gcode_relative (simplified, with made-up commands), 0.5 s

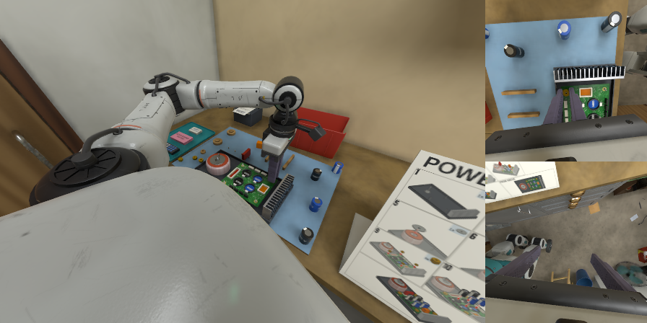R 275 -416 216, 0 0 -100, 0 -100 0, 128. L 390 318 54, 0 0 -100, -90 -44 0, 16. Base. Head 58 42. Camera 115 70 438, 40 63 -67, 84 -54 0

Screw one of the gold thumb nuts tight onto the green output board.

T2 G91 G1 X-0.3 Y-0.1 Z-0.3 A0.1 B0.3 C-57.7 S0.3
